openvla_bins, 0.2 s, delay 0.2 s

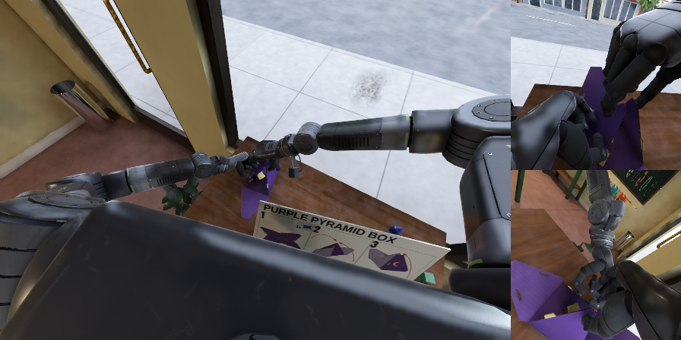R 24 -12 635, -8 45 89, -97 -24 3, 29, tips 15 17 124, 15 77 125, 6 43 74, -9 40 66, -21 39 59. L 1 8 700, 69 57 45, -38 81 -44, 8, tips 17 -30 106, 18 -64 108, 6 -44 74, -10 -40 66, -21 -39 60. Base. Head 15 61. Camera 664, 0 -48 -88

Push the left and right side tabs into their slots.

128 128 128 126 130 129 75 128 128 128 128 128 128 128 128 128 128 128 128 128 128 128 106 118 137 144 126 141 22 128 128 128 128 128 128 128 128 128 128 128 128 128 128 128 128 128 128 128 128
